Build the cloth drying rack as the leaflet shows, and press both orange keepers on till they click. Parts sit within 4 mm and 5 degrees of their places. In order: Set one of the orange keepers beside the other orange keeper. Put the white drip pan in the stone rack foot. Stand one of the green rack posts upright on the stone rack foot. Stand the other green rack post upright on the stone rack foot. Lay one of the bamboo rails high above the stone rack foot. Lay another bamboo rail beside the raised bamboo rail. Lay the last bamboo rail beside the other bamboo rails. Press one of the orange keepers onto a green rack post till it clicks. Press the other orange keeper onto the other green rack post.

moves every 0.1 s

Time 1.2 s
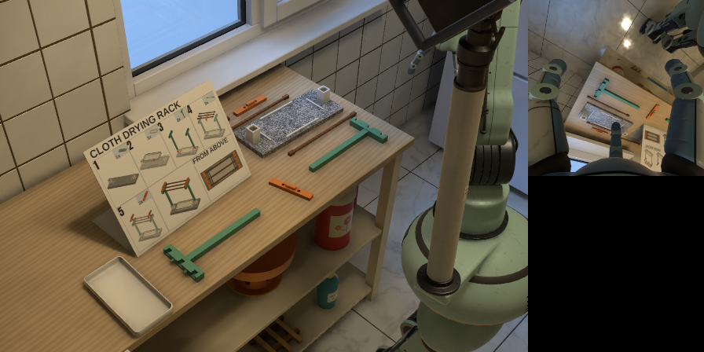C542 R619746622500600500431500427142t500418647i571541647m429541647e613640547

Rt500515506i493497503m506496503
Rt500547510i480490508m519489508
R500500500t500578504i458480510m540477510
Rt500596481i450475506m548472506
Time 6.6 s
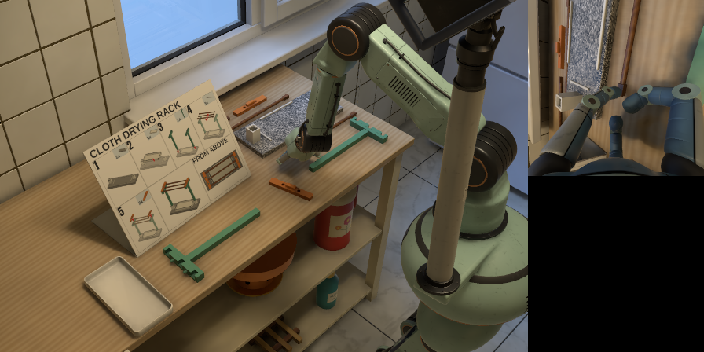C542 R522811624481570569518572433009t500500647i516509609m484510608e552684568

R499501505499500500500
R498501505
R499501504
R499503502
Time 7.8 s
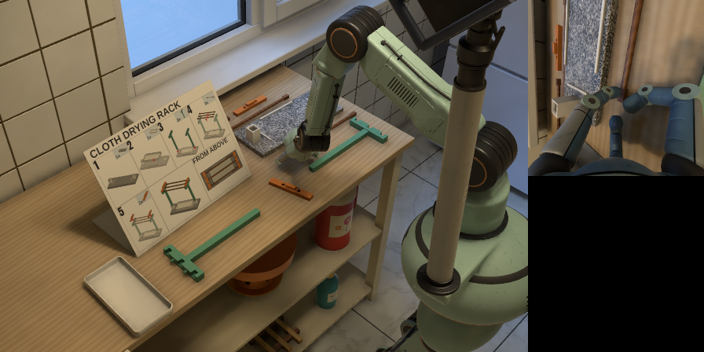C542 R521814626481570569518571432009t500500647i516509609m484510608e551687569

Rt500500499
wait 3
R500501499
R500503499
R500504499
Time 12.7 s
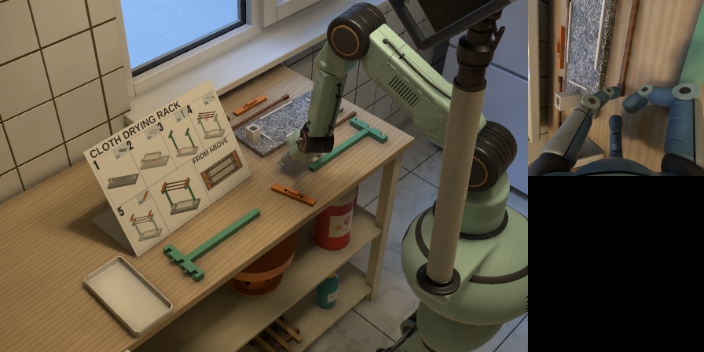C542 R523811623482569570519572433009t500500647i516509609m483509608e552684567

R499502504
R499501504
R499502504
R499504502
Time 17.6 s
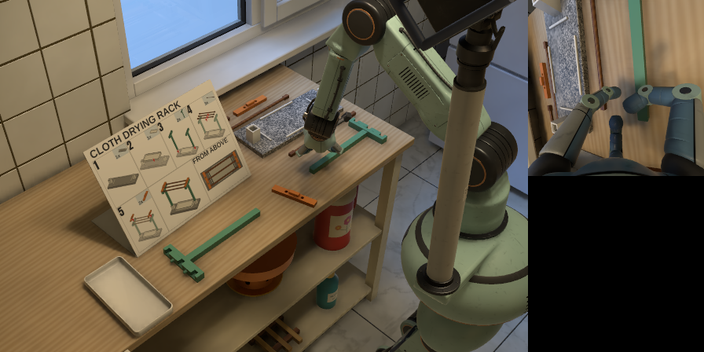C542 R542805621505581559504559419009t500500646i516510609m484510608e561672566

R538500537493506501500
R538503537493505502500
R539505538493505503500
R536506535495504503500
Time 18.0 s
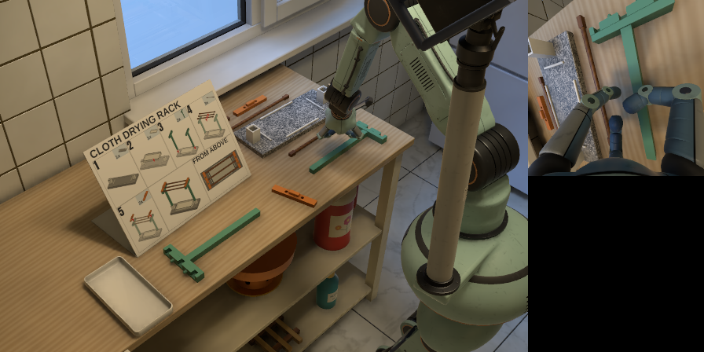C542 R559806638507587549495549413009t500500646i516510609m484509608e574672578

R530506528497503503500
R520505519498502502500
R510503510499501501500
R504501505
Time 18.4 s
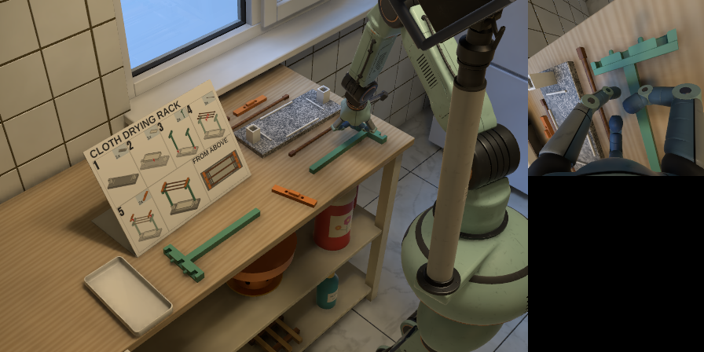C542 R568808647506589545491546411009t500500646i516510609m484509608e581674584

hold
hold
R500506500500501500500
R500512500500501501500
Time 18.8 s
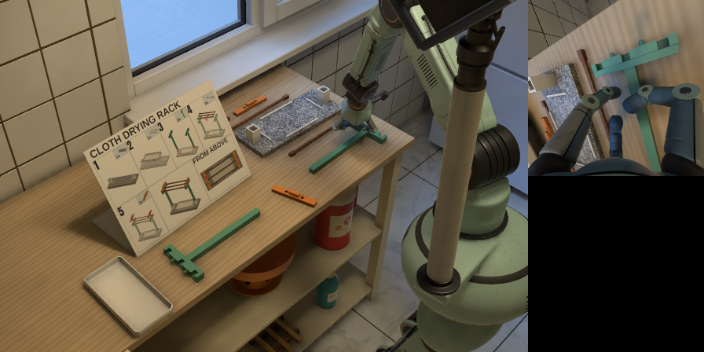C542 R569809647506589545491546412009t500500646i516510609m484509608e581675585

R500515501
R501514500
R503509497
R505504494
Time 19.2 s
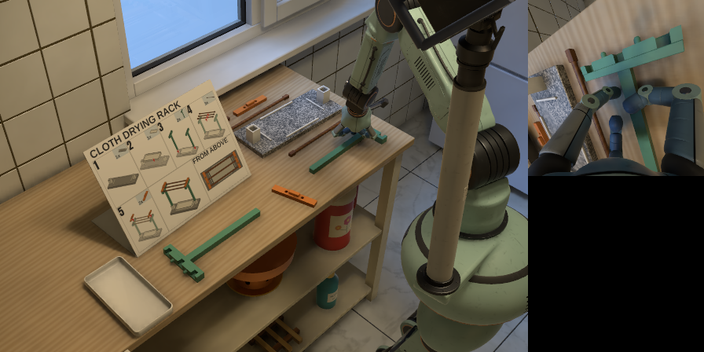C542 R569815647505589545490546412009t500500646i516510609m484509608e580679587

R509501491
R511500488
R510500489
R508500491
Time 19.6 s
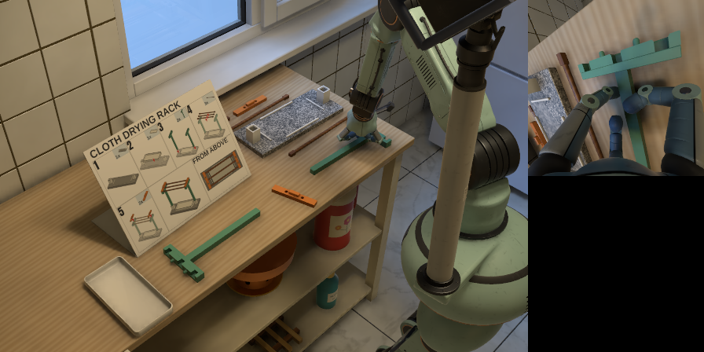C542 R573815642505589546490546412009t500500647i516510609m484509608e581678587

R505500495
hold
hold
hold
R500499500
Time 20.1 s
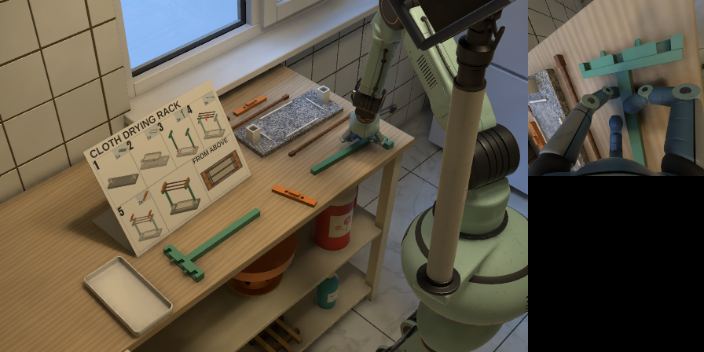C542 R574815641505589545490546412009t500500647i516510609m484509608e582677587

R499497501
R497493501
R494488501
R486484500
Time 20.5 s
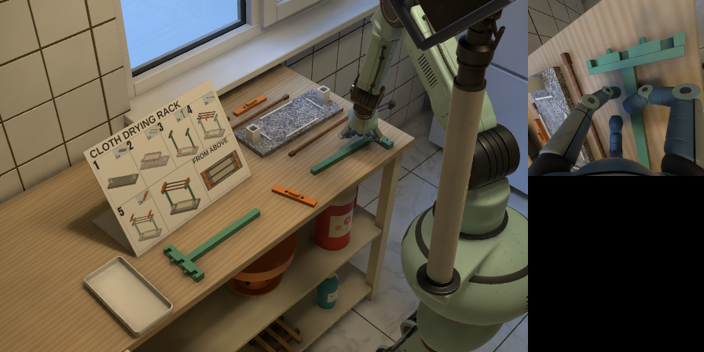C542 R572811642505589545490546412009t500500647i516510609m484509608e582675585

R476483498
R463486494
R453489492
R447495491
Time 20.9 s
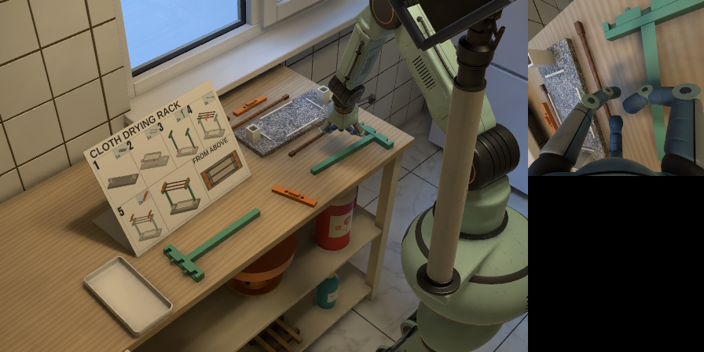C542 R555805639505589545490546412009t500500647i516510609m484509608e575672579

R444500490
R445506490500500500500
R451509491
R458511493
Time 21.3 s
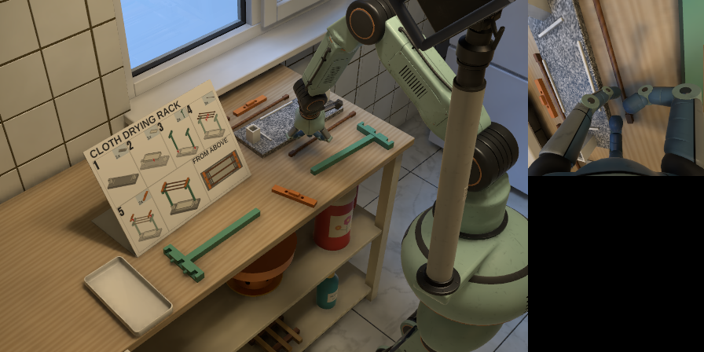C542 R534807635506589545490546412009t500500647i516510609m484509608e562678574

R466510494500499500500
R478507496
R488504498
R495502499
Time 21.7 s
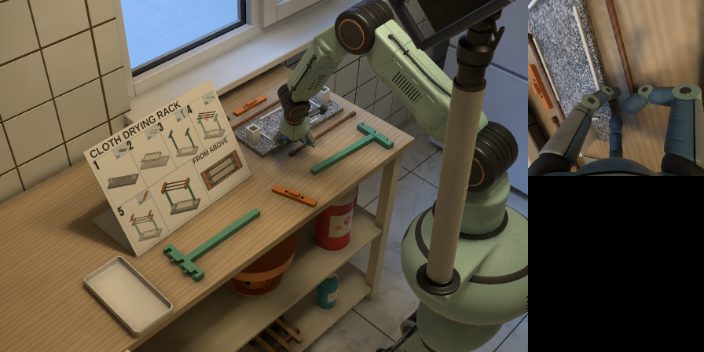C542 R524811633506589545491545411009t500500647i516510609m484509608e556683572

hold
hold
hold
R500505500
R500510500500501501500
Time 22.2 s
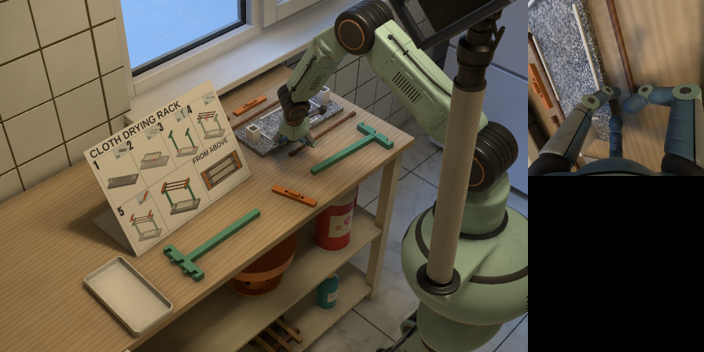C542 R523812633505589545491546411009t500500647i516510609m484509608e556684573

R500511499
R501510498500500501500
R505506495
R509502491
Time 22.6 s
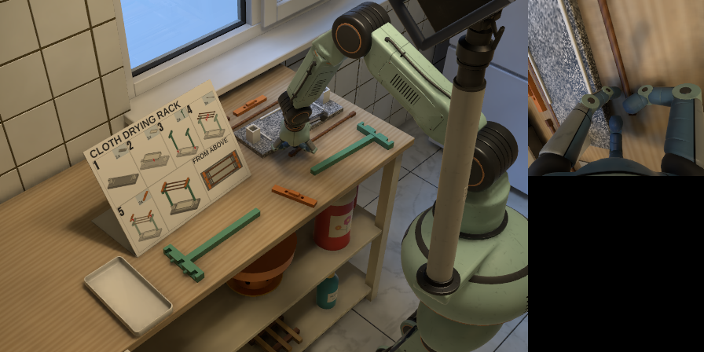C542 R524816631505589545490545411009t500500647i516510609m484509608e555686573

R511500488
R512500487
R513500487
R512500487
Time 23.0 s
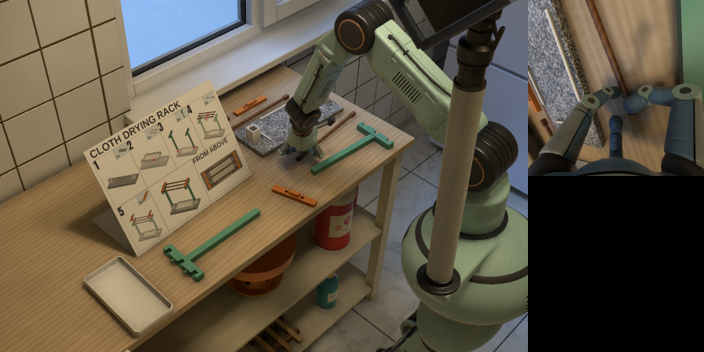C542 R529816626504589545490546412009t500500647i516510609m484509608e556683572

R510500489
R508501491
R504501495
R502500499
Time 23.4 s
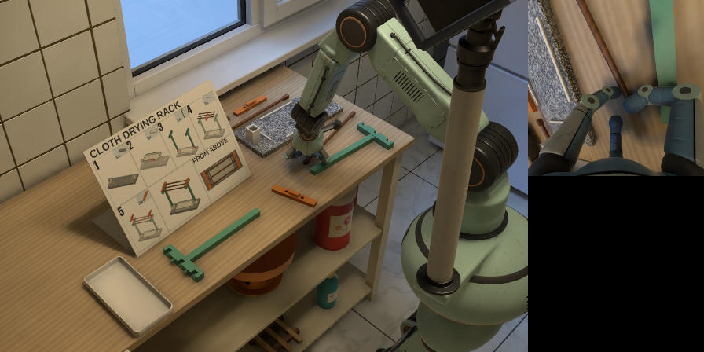C542 R533816622504589545490546412009t500500647i516510609m484509608e557681571

hold
R500500500
hold
R499499500
R499497501
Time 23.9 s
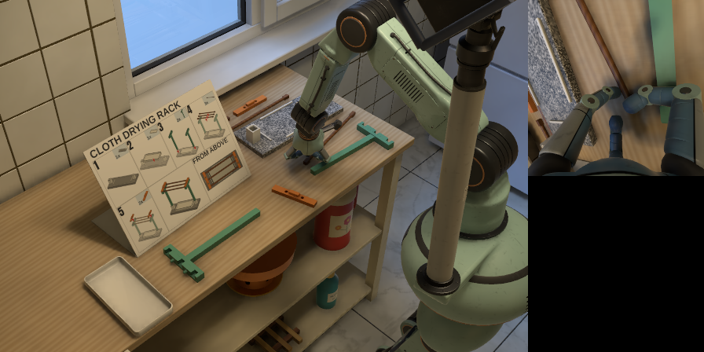C542 R533816622504589545490546412009t500500647i516510609m484509608e557681571

R498492502500502500500
R497487503499505501500
R495486503498511503500
R494488503497519505500
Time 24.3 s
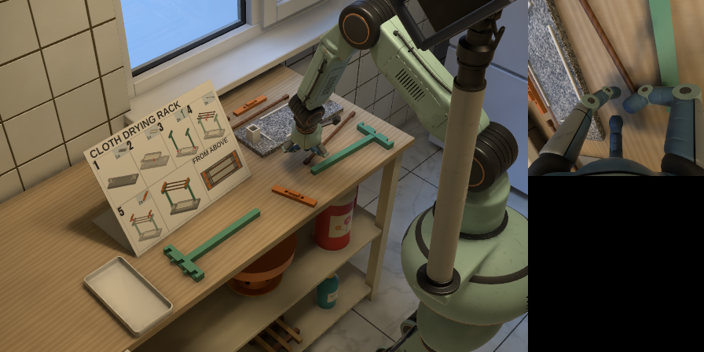C542 R532812623506590544484544412009t500500647i516510609m484509608e558678570

R492491504496528506500
R491493505496535508500
R490496505495538509500
R491497504495539508500
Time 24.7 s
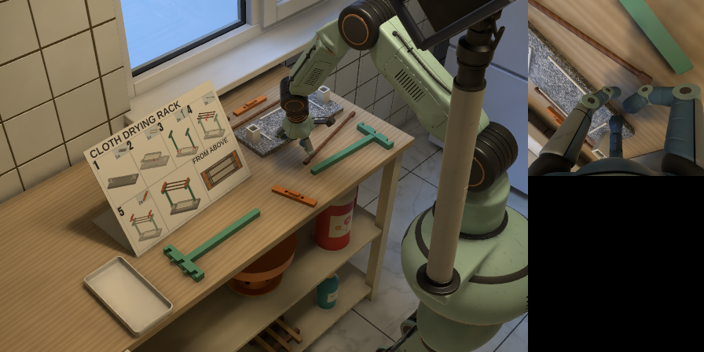C542 R528808625514593532437534430009t500500647i516510609m484509608e558680571

R491497504495539508500
R491496505495537508500
R492497505494537507500
R492497505494539507500
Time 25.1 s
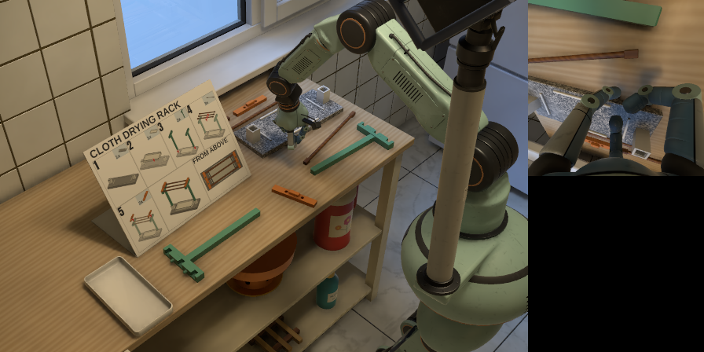C542 R524806626517597515405521476009t500500647i516510609m484509608e558684575

R492497505494539507500
R491497505493539507500
R491497504493539506500
R492497505493539506500
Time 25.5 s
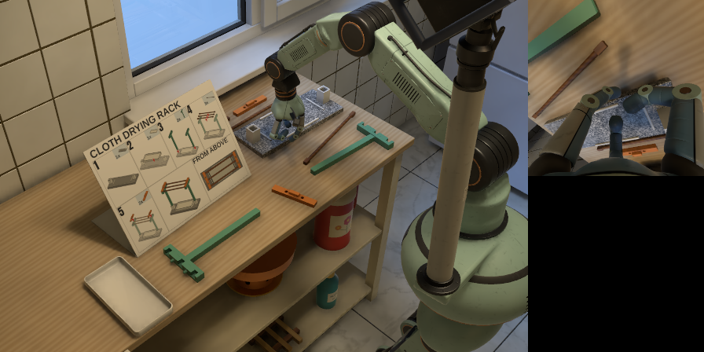C542 R520805627511599496407512534009t500500647i516510609m484509608e559690580

R492497505492539506500
R493497504492539506500
R493497504492538506500
R493497504491537506500
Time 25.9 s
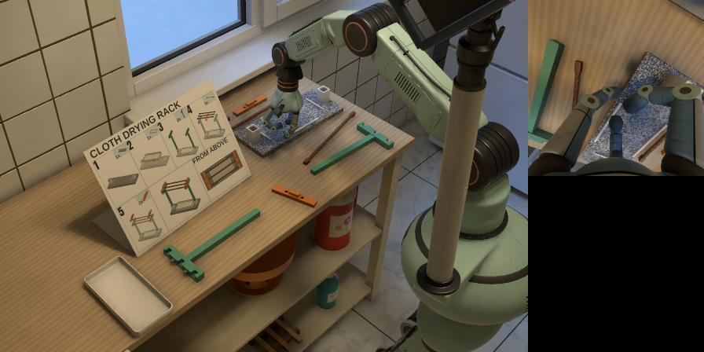C542 R516803629496598482440512579009t500500647i516510609m484509608e563692585

R493497504491537506500
R493497503490537506500
R493497503489538507500
R492497503489538507500
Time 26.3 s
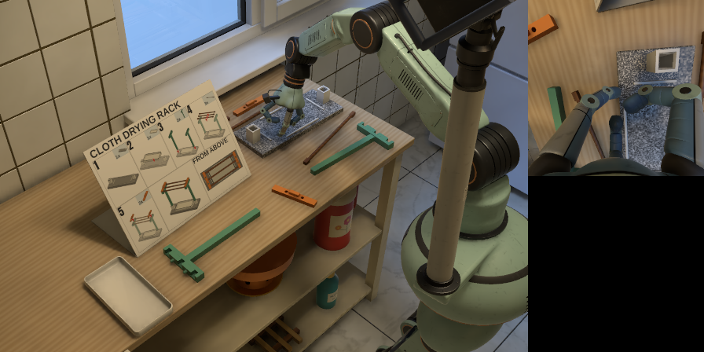C542 R512802630474594476491523597009t500500647i516510609m484509608e567692588

R493497504489536507500
R493498503489534507500
R493497503489535508500
R493497502488536508500
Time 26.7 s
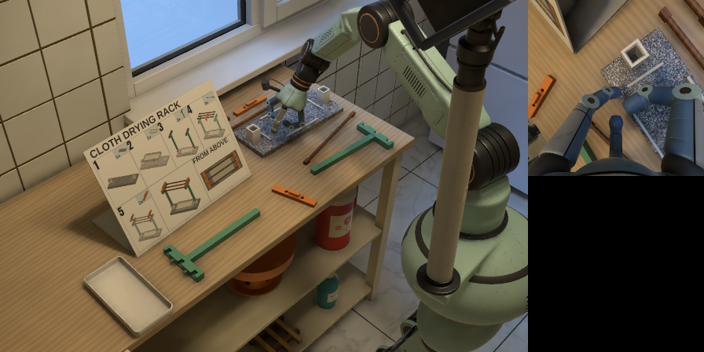C542 R508800632452586480538541583009t500500647i516510609m484509608e571689589

R493497502487537509500
R492497502487536510500
R492497502487536510500
R492498501486536511500
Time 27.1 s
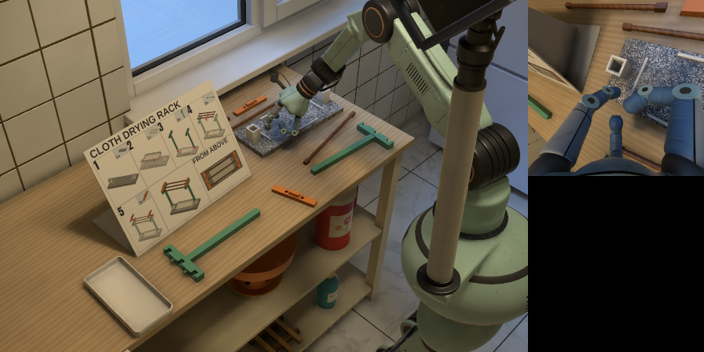C542 R504799633434575496567562541009t500500647i516510609m484509608e573686588

R492498501487535512500
R492498502488533512500
R493498502489529510500
R494498501491522508500
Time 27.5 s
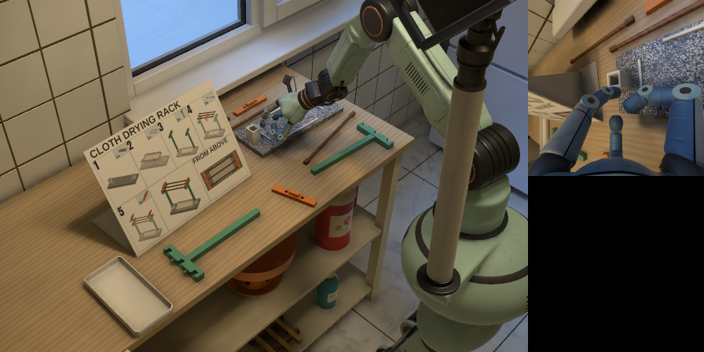C542 R500798634425565515566575499009t500500647i516510609m484509608e571684585

R496499500495514506500
R497499500498508504500
hold
hold
